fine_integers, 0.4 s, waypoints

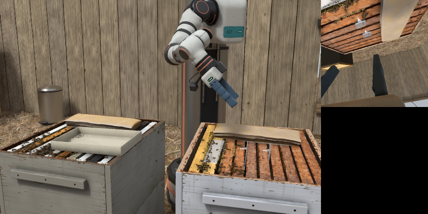R 535 -314 762, 46 53 -71, -75 66 0, 96. Camera 1416 -1017 987, -87 43 -23, 45 90 0
53476,-31422,76154,-9938,21875,4103,9600

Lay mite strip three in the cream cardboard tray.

53422,-31428,66497,-9942,21880,4102,9600
